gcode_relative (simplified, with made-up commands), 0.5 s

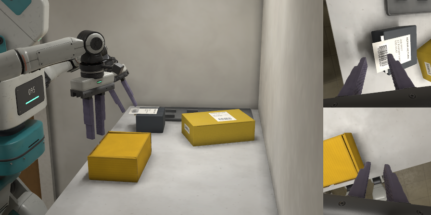R 449 -229 986, 0 1 -100, -42 -91 0, 30. L 395 353 896, 45 4 -89, 89 9 45, 47. Base. Camera 856 -1391 1411, -17 94 -28, 98 18 -1

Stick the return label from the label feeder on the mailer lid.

T2 G91 G1 X20.9 Y3.1 Z-11.7
